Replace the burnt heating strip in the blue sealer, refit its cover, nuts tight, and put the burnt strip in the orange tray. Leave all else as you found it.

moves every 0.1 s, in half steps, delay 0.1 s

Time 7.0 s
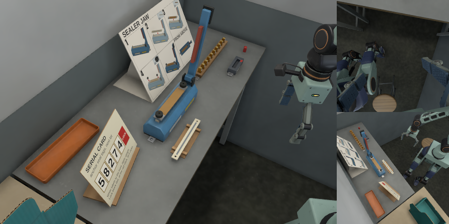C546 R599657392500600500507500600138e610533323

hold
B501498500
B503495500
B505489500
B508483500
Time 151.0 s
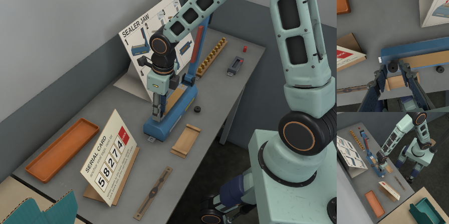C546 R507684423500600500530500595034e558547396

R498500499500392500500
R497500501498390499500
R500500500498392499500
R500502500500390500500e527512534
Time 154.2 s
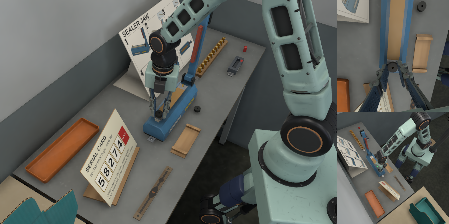C546 R507684422500600500596500473025e550546386

R502498501500610500500
R502498501501608498500
R502498501503608499500e481504477
R502498501503612499500
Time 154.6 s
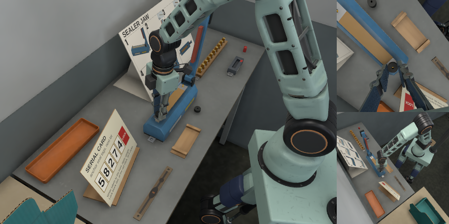C546 R507684422500600500545500411025e545547380

R502498501502604501500
R502498501502562501500
R502498501501520498500
R502498501501502498500
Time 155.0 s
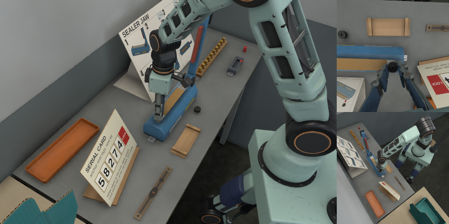C546 R507685423500600500477499403025e542548376

hold
R502498501500500500510
R502498501500498500509
R500498500501490498500
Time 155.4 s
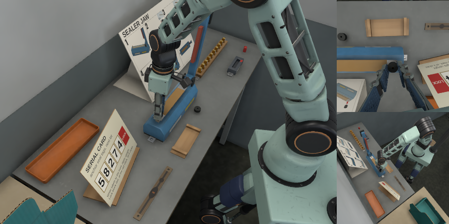C546 R507684423500600499475499403027e541548376

R499500497501456498500
R501502498500418500500
R502500501500402500500
R500500500500398500500
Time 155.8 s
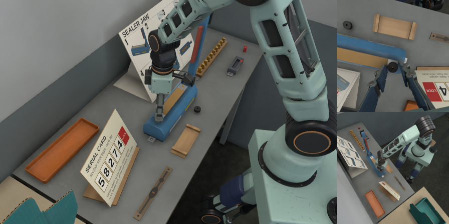C546 R508684423500600500508500400034e543548378

R498500499500398500500
R500500500498398499500
R500500500498398499500
R500500500498398499500
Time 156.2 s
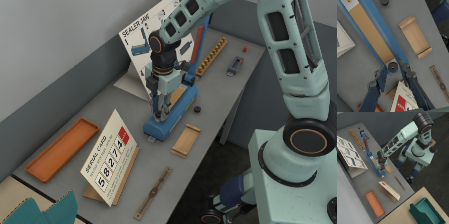C546 R508684423500600500576500435034e547547383

R500500500500398500500
R500500500500400500500e525498528
R500500500498400499500
R502500501498398499500
